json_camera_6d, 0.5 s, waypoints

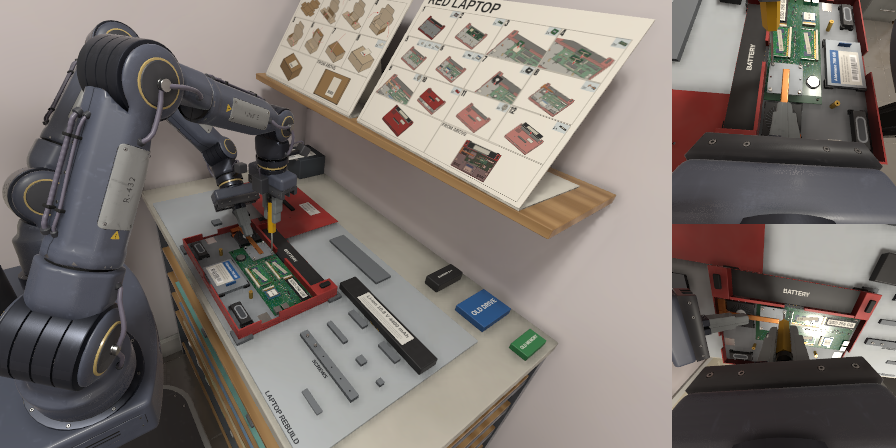R -150 -21 867, -10 83 56, 76 42 -50, 16. L -231 19 962, 35 94 -7, -81 26 -53, 0. Base. Camera 620, 10 -83 -55
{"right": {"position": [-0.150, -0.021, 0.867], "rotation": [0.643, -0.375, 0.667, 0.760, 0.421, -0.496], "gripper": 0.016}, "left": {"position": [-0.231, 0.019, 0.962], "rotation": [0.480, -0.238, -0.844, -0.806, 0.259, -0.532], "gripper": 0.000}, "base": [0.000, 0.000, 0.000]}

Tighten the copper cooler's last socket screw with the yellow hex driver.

{"right": {"position": [-0.152, -0.021, 0.867], "rotation": [-0.455, -0.533, 0.714, 0.886, -0.186, 0.425], "gripper": 0.000}, "left": {"position": [-0.231, 0.021, 0.963], "rotation": [0.482, -0.235, -0.844, -0.806, 0.259, -0.533], "gripper": 0.000}, "base": [0.000, 0.000, -0.001]}
